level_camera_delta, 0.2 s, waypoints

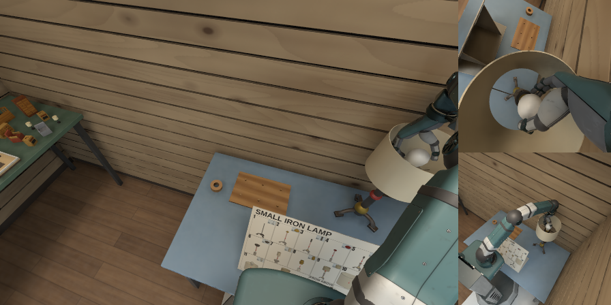R 583 526 416, 42 80 -43, -56 60 57, 64, tips 15 7 124, 24 86 126, 7 86 125. Base. Camera 1693, 0 78 63, 100 0 0

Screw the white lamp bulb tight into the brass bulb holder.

R501500499500501500489t500506500i500496500m500494500 B500500500
